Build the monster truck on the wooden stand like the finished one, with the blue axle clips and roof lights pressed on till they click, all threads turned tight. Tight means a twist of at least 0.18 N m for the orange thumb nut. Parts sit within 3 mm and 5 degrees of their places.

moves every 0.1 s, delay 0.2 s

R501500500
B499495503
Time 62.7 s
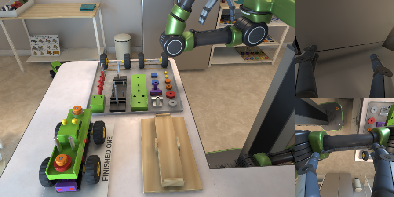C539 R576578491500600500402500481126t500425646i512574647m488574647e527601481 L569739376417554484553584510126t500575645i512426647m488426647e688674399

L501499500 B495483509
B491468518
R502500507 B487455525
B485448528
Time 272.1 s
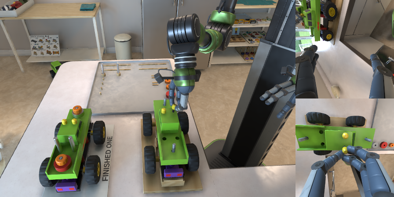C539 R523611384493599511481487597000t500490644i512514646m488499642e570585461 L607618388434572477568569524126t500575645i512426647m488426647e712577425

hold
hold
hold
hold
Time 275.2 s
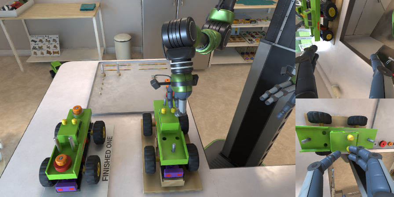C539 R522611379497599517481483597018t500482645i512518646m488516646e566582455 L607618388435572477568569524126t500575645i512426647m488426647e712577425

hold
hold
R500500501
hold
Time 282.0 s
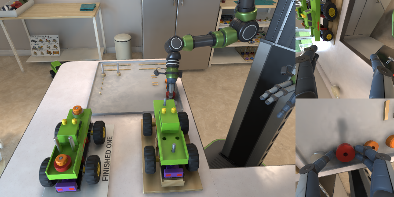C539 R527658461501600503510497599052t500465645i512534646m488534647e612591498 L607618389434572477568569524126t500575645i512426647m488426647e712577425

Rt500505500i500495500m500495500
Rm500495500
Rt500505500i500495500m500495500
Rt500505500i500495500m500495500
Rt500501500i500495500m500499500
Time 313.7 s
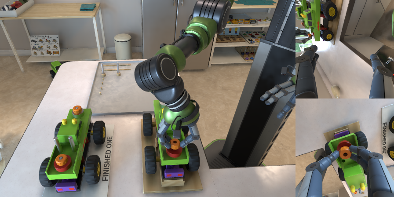C539 R520620353496600501403496522021t500480645i512518646m488519646e551555429 L607618388434572477568569524126t500575645i512426647m488426647e713577425

R500498501499558500500t500520492i500484495m500482494
R500498501499558500500t500518493i500486495m500484495
R500498501499558500500t500517493
R499499501499558500500t500516494i500488496m500486495
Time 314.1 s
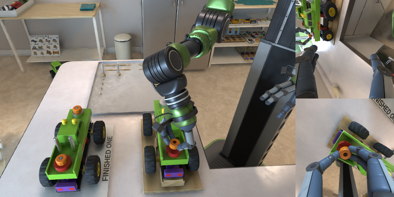C539 R520620353498600503439496579019t500481644i512517645m488518645e557567438 L607618388435572477568569524126t500575645i512426647m488426647e713577425

R499499501499556501500t500511496i500492497m500490497
R499498501499543501500t500504499i500497499m500497499
R500498501499523501500t500499500i500501500m500501500
R500499502500488501500t500498500i500502500m500502500
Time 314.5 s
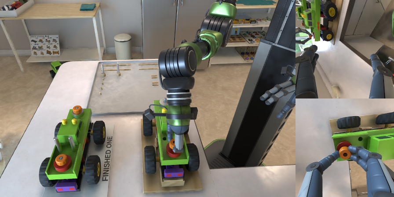C539 R519620353501600504503496600020t500481644i512517646m488518646e562573442 L607618388434572477568569524126t500575645i512426647m488426647e713577425

R501499502500457501500t500497500i500503500m500503500
R501499502500436500500i500503500m500503500
R502499501500429499500
R502498501499427499500t500500499
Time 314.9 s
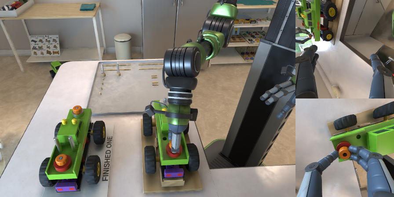C539 R519620353500600504503496600025t500477645i512519646m488520646e563573443 L607618388434572477568569524126t500575645i512426647m488426647e712577425

R502498501499427499500
R501499502499427499500
R501498502500431499500t500502501i500498500m500497500
R502498502500449499500
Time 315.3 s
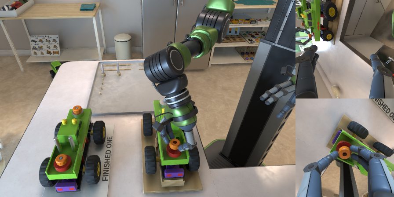C539 R520620353496600503425495566028t500476644i512521646m488522646e555565436 L607618389435572477568569524126t500575645i512426647m488426647e712577425

R502498501500471499500t500502501
R501499502500488500500t500502500i500498500m500497500
Rt500515494i500488496m500488496
Rt500525488i500480492m500480492
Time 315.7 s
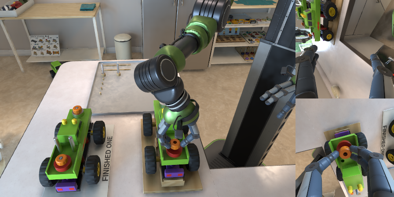C539 R520620353496600500400496506025t500478645i512520646m488520646e550552427 L607618388434572477568569524126t500575645i512426647m488426647e713577425

Ri500480492m500481492
Rt500521491m500482493
Rt500519492i500482494m500483494
Rt500514495i500486496m500487496
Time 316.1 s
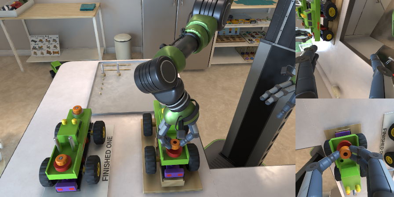C539 R520620353496600500400496503020t500481644i512518646m488517646e550551426 L607618388434572477568569524126t500575645i512426647m488426647e713577425

Rm500488496
Rt500513496i500487496m500489496
Rt500512496i500488496m500490496
Rt500511496i500489496
R501498502t500510497i500490497m500492497
Ri500491497
Rt500509497
R501498501500509500500m500493498
R501498500500524499500i500492497
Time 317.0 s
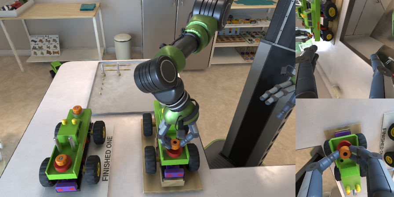C539 R520620353496600500400496503021t500480644i512518646m488517646e550551426 L607618388434572477568569524126t500575645i512426647m488426647e713577425

R501498500500538499500t500508498
R500498500499545499500
R500499500499548500500
R500499500499548500500t500509497
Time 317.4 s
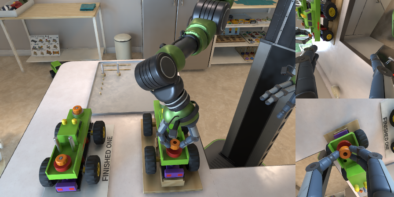C539 R520620353497600502406497533021t500480645i512518646m488518646e551556429 L607618388434572477568569524126t500575645i512426647m488426647e713577425

R500499501500548500500
R500499501500548500500
R500499501500548500500
R500499501500547500500
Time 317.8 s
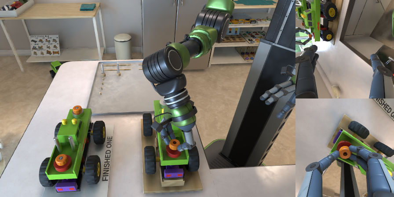C539 R520620352499600503445497584021t500479645i512518646m488517646e557568438 L607618388434572477568569524126t500575645i512426647m488426647e713577425

R500499501500547500500
R500499502500548501500
R500498502500541501500t500505499i500496499m500496499
R500498501500529501500t500501500i500500501m500500501
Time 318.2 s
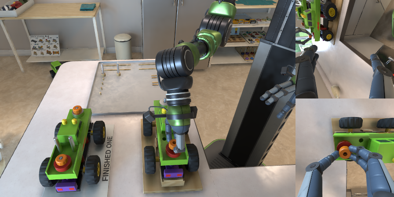C539 R519620352501600504500496600021t500479645i512518646m488517646e562573442 L607618388435572477568569524126t500575645i512426647m488426647e712577425

R501499501500503500500t500499500i500502500m500502500
R501499502500471500500t500497500i500503500m500503500
R502499502500445500500t500496499i500503499m500503499
R502499502500432500500t500497500
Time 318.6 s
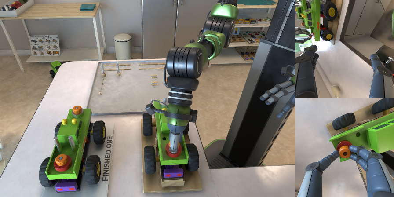C539 R519620352501600504518496598024t500478645i512520647m488519647e564574443 L607618388434572477568569524126t500575645i512426647m488426647e712577425

R502499501499428499500t500499500i500503500m500504500
R501499501499427499500
R501499501499427499500t500500501
R501498502499427499500i500502500
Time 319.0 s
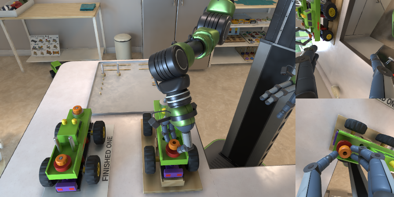C539 R520620353498600504442495581031t500475645i512523646m488523646e558569439 L607618389435572477568569524126t500575645i512426647m488426647e712577425

R502498502499439499500t500504500i500496500m500495500
R503497502500460499500t500501500i500499500m500499500
R502498502500491499500t500512496i500491498m500491498
R500499501500522500500t500526488i500479492m500480492
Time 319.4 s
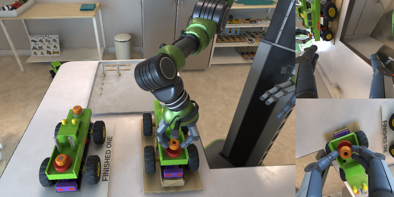C539 R520620353496600500401496514029t500477646i512523646m488522647e551555429 L607618388434572477568569524126t500575645i512426647m488426647e713577425

R500500501500544500500t500536478i500469486m500470486
R500499501500555500500t500529484i500475489m500476489
R500499501500557500500t500526487i500476490m500479491
R500499501499558500500m500478491
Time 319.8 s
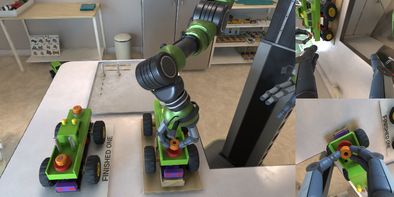C539 R520620353497600502408496538018t500483643i512520645m488518645e552557430 L607618388434572477568569524126t500575645i512426647m488426647e713577425

R500499501499558500500
R500499501499558500500
R500499501499558500500
R499499502500558500500
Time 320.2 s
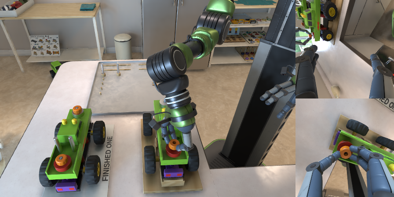C539 R520620352499600504462496592018t500483643i512519645m488517645e559570440 L607618388434572477568569524126t500575645i512426647m488426647e713577425

R499498502499549501500t500513494i500488496m500489496
R499498502499534501500t500501500i500500501m500500501
R500499502499506501500t500499500i500502500m500502500
R501499502500472500500t500498500i500503500m500503500
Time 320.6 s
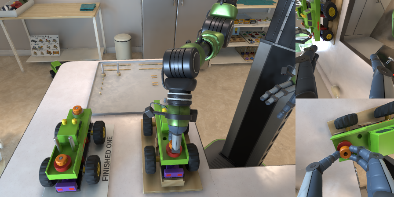C539 R519620352501600504516496599020t500482643i512519646m488517645e563573442 L607618388434572477568569524126t500575645i512426647m488426647e713577425

R501499502500445500500
R501499502500431500500
R501499501499428500500
R502499501499427499500t500502499
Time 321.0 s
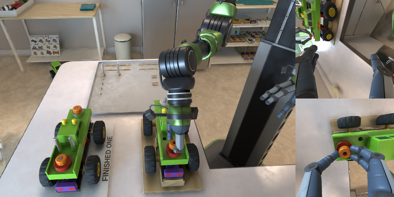C539 R520620353500600504482496598026t500478644i512522646m488520646e562572442 L607618389434572477568569524126t500575645i512426647m488426647e712577425

R502499502499427499500
R502498502499427499500t500501500
R502498502499439499500t500495503i500500501m500502501
R502497502500460499500t500512497i500489497m500489497
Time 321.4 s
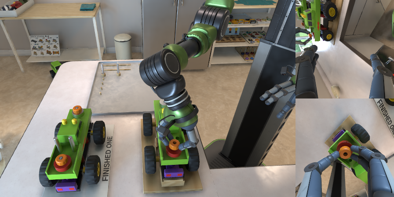C539 R520620353497600502413496548025t500479643i512522646m488521646e554563434 L607618388435572477568569524126t500575645i512426647m488426647e712577425

R501498502500481499500t500529486i500475490m500475490
Rt500539475i500466483m500467483
Rt500532480i500471486m500472486
Rt500530483i500472488m500473488
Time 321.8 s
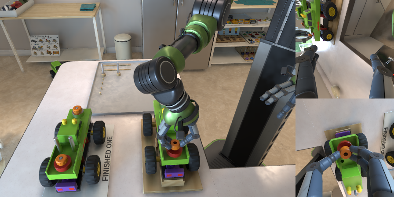C539 R520620353497600500400497504018t500483643i512519645m488517645e550551426 L607618388434572477568569524126t500575645i512426647m488426647e713577425

Rt500528485i500473489m500475489
Rt500527486i500474489m500476490
R500498502500510500500t500525487i500476490m500477490
R500498501500529501500t500524488i500477491m500478491
R500498501500545501500t500523489i500478491m500479491
R500498501499554500500m500480492
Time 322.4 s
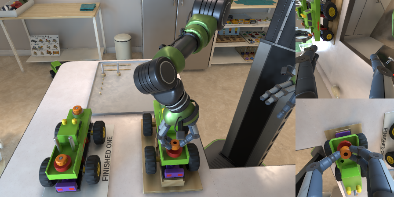C539 R520620353497600501400497506018t500483643i512519646m488517645e550551426 L607618388434572477568569524126t500575645i512426647m488426647e713577425

R500498501499557500500t500522490i500479492
R500498501499558500500m500481492
R500499501499557500500t500521490i500480492
R500499501499557500500t500521491m500482493
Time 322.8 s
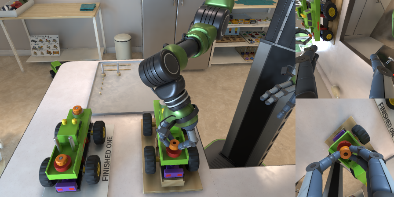C539 R520620353497600503421496561018t500483643i512519646m488517645e554563435 L607618388434572477568569524126t500575645i512426647m488426647e713577425

R500499501499557500500t500520491i500481493m500483493
R500499502500557500500
R500498502499549501500t500510496i500490497m500491497
R500498502499534501500t500501500i500500501m500500501
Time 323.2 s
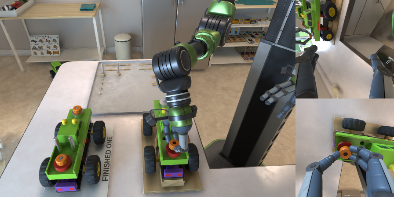C539 R519620352500600504478496598018t500482643i512519646m488516645e560572441 L607618388435572477568569524126t500575645i512426647m488426647e713577425

R500499502500506501500t500499500i500502500m500502500
R501499502501471500500t500498500i500503500m500503500
R501499502501445500500
R502500502500431500500
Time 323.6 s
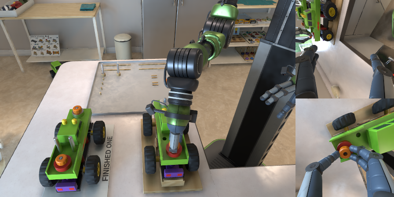C539 R519620352501600503521497598022t500480644i512520647m488518646e564574443 L607618388434572477568569524126t500575645i512426647m488426647e713577425

R502500501499428500500
R502499502499427499500t500501499
R501498502500427499500
R501498502500427499500t500499501i500502500m500503500
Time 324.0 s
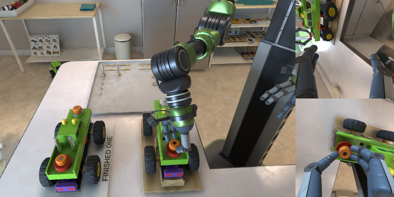C539 R520621353497600504442495581026t500478644i512522646m488520646e556566437 L607618388435572477568569524126t500575645i512426647m488426647e712577425

R502498502500439499500t500503500i500495499m500496499
R502498502500460499500t500520493i500481494m500482494
R502498502500491499500t500534481i500469487m500470487
R501498501500522500500t500535478i500469485m500470485
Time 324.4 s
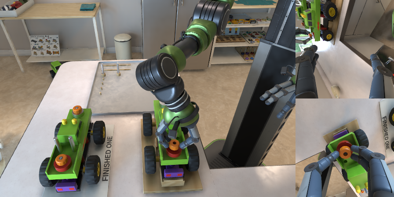C539 R520620353496600501402496520026t500478644i512522646m488521646e551555429 L607618388434572477568569524126t500575645i512426647m488426647e713577425

R500498501499544500500t500532481i500471486m500472487
R500498501499555500500t500528485i500474489m500475489
R500498501499558500500t500526487i500476490m500477490
R500498500499558500500t500525488i500477491m500478491
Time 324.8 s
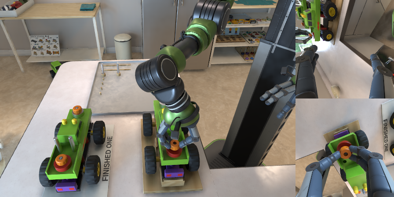C539 R520621353496600502405496530017t500483642i512518645m488516645e552557430 L607618388434572477568569524126t500575645i512426647m488426647e713577425

R500499500499558500500t500523489i500479491m500480491
R500499501499557500500t500522490i500480492m500481492
R500498501499557500500t500521491i500481493m500482493
R499499502499557500500t500520491i500482493m500483493
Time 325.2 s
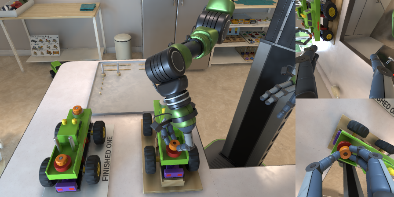C539 R520621352498600504446496584018t500482643i512518646m488516645e558568439 L607618388434572477568569524126t500575645i512426647m488426647e713577425

R499499501499549501500t500511496i500491497m500491497
R499498501499535501500t500501500i500501500m500500501
R500498502500506501500t500499500i500502500m500502500
R501499502500472500500t500498500i500502500m500503500
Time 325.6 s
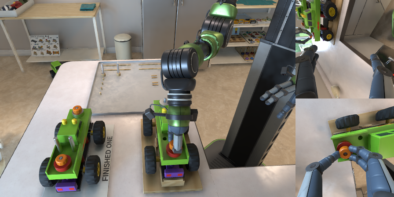C539 R519621352501600504510496599018t500482643i512518646m488516645e563574443 L607618388434572477568569524126t500575645i512426647m488426647e713577425

R501500502500445500500t500498499i500502499
R502500501500431500500i500502500
R502499501500427500500
R502498501499427500500
